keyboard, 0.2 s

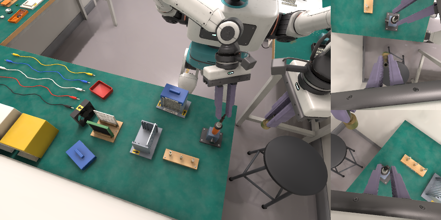R 194 533 289, 10 87 -49, -98 0 -20, 24. L 296 451 225, 0 100 0, 5 0 100, 13. Base. Camera 735, 0 87 50, 100 0 0

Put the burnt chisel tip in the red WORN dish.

R> d1 f16 s7 L> x13
